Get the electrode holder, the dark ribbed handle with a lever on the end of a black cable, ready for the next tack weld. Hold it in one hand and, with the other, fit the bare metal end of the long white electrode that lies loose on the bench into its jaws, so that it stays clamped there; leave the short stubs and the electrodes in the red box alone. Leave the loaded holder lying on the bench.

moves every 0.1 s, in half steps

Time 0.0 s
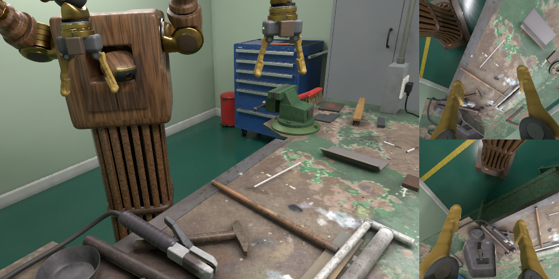C524 R428541426500600500600500507100e355469443 L544540442499600500600501507100e487445478

R498500504 L498500504
L498506502500496500500
L496522500500492500500
L490544493500484498500
L485566489500478498496
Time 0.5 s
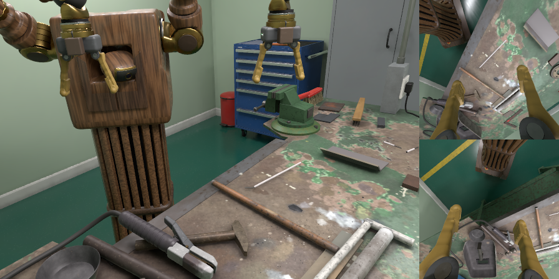C524 R427541426500600500600500507100e355469442 L543544441500600500599500513097e487446476

L479586482500470496500
L475602480500466496500
L476612478500462496500e503576404
L473616480500460496496
L473616480500460496500
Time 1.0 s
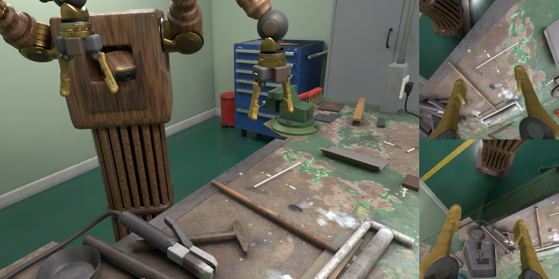C524 R427541426500600500600500507100e355469443 L538567436502600502593498538092e488456463

L473616480500460496500
L477614480500460498500
L479610482500462498500
L485602489500468498500e501598432
L488594495500474496497
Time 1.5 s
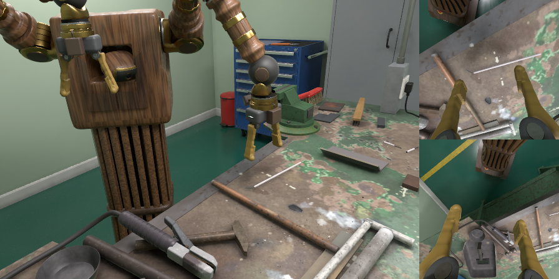C524 R428542425500600500600500507100e355469443 L533591431503600504579495561092e491471450

L496578500498480498500
L498560502498486498500
L502538502498490500500
hold
hold
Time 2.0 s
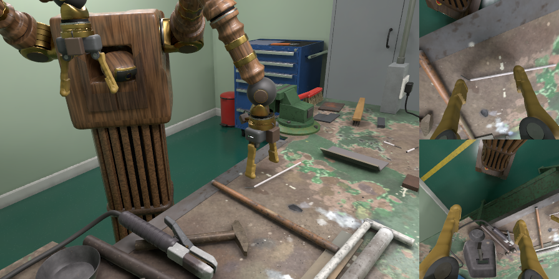C524 R427541425500600500600500507100e355469443 L533601431504600504573495568089e495480445

hold
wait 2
L502498506
L501498508
hold
hold
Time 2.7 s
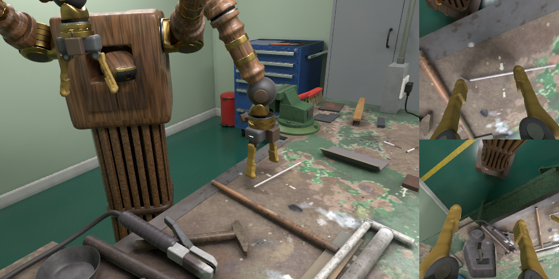C524 R427542426500600500600500507100e355469443 L533601431504600504573495568089e495479445

hold
L500510504
L500522502
L500528502
L502526502498500498500
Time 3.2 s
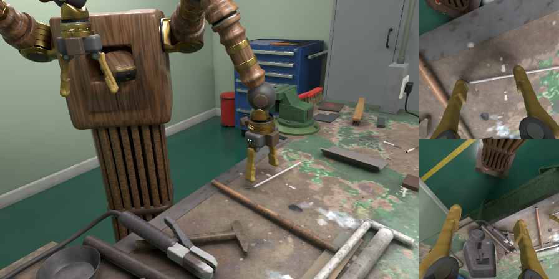C524 R428542426500600500600500507100e355469443 L533605431504600504573495568089e497481445

L502520504
L502518504
L502516504
L502514504
hold
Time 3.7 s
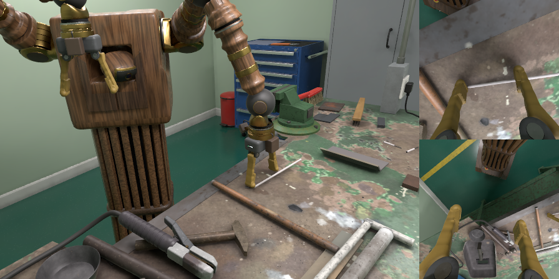C524 R427541426500600500600500507100e355469443 L533608431505600503573494568089e499484444

L502504506
hold
hold
L506502506500508500500
L510502507502518500500
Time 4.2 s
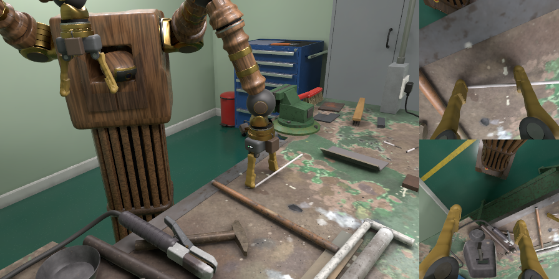C524 R427542426500600500600500507100e355469443 L533608431504600503574495567089e500484444

L516502505502530500500
L520502503500538498500
L522502504500544498500e499528488
L524502504500548498500
L524502502502548498500
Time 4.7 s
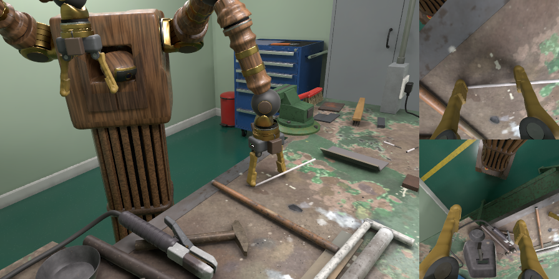C524 R427542426500600500600500507100e355469443 L536608430504600501591496542090e505484446

L522502502500548498500
L520502499500548498500
L520502499500548498500
L518502499500548498500
L516502499500548498500
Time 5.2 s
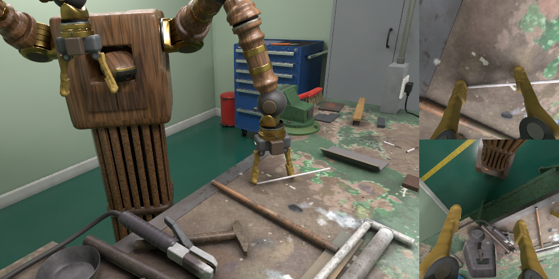C524 R427541426500600500600500507100e355469443 L540609428504600499600496509089e511483448

L514502497500548496500
L514502497500548496500
L512502497500548496500
L510502499500548498500
L510502499500550498500
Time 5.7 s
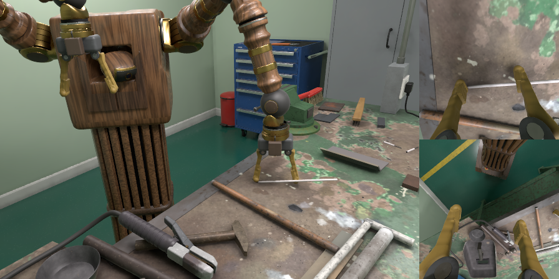C524 R427541426500600500600500507100e355469443 L542608427504600498597496474089e515483450

L508502499500548498500
L508502499500548496500
L504502498500548496500e489526481
L502502498500550498500
L502502498500550498500
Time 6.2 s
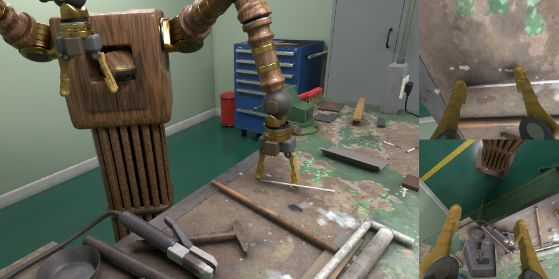C524 R427541426500600500600500507100e355469443 L542608425503600497582496442089e518483452

L500502500500548498500
L500502500498548498500
L498502500498548498500
L498502502498550498500
L496502502500550498500
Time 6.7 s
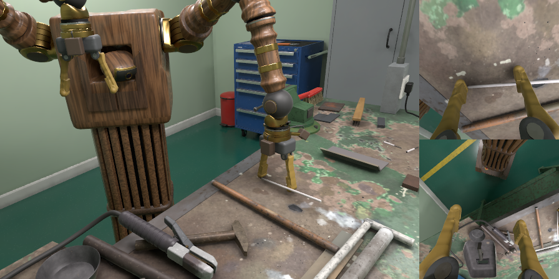C524 R427541426500600500600500507100e355469442 L541608424501600495557495418089e521483454

L496502504500548498500
L494502506498548498500
L492502505498548498500
L491502507498550498500
L491502509498548498500
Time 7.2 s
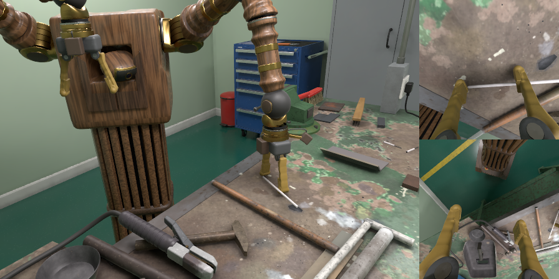C524 R427541426500600500600500507100e355469442 L539608424500600495525495403089e523483455

L491502509498548498500
L489502511498548500500
L491502511498542500500
L493502512498532500500
L497498510498520498500
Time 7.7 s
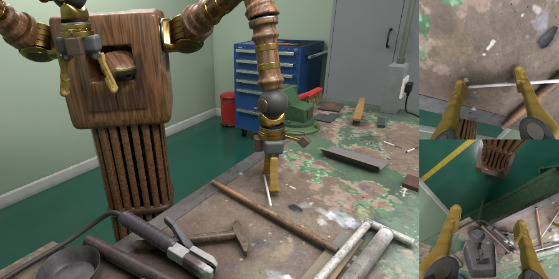C524 R427541426500600500600500507100e355469442 L537608425499600495496495400089e526482457

L499494508
L500486506
L500474504e481500487
L500462502500500500500
L502456502
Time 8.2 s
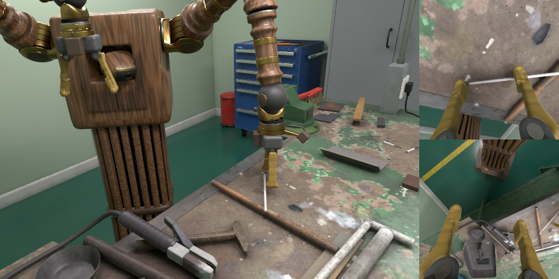C524 R427541426500600500600500507100e355469442 L537604425499600495493495400089e524479458

L500462500502494498500
L500476498504486494496
L498486494509474491500
L497490490511466489496
L495490488511462487500
